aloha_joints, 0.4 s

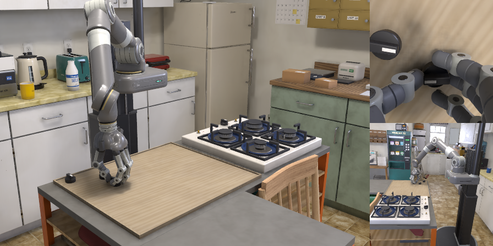R joints 56 56 17 86 -30 46 -73, 515 -427 39, 5 2 -100, 88 47 6, 30, tips 0 -21 174, 30 9 174, 0 32 179, -30 12 175. Torso joints 869. Base. Camera 1625 -1164 645, -68 67 -30, 70 71 0
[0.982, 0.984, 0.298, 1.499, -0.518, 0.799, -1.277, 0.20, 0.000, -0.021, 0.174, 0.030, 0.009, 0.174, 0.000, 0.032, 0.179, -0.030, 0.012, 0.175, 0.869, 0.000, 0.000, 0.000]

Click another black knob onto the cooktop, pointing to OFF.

[1.005, 0.888, 0.345, 1.569, -0.542, 0.847, -1.394, 0.10, 0.000, -0.008, 0.171, 0.030, 0.009, 0.174, 0.000, 0.010, 0.173, -0.030, 0.012, 0.174, 0.869, 0.000, 0.000, 0.000]
